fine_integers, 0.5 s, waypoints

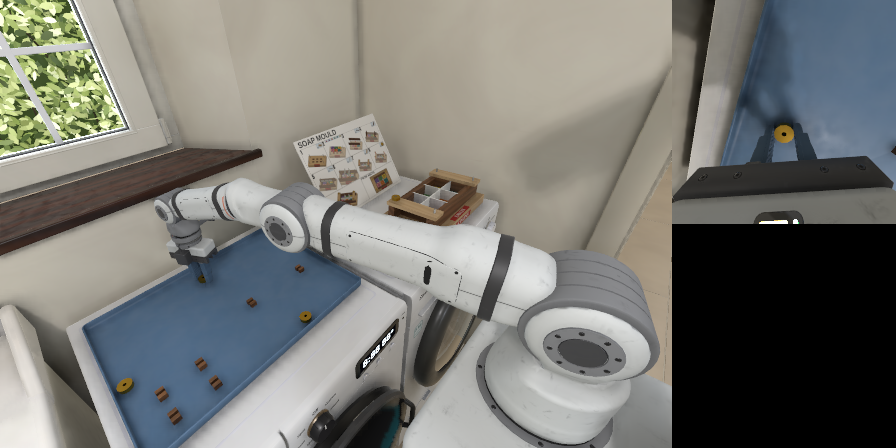R 808 186 871, 1 1 -100, -88 -48 -2, 26. Base. Camera 78 351 1424, 61 -57 -54, -71 -70 -7
80841,18584,87081,-26916,15891,-67,2646,0,0,0

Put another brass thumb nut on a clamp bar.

79684,16929,92007,-27788,14777,118,0,-6,-2,-1
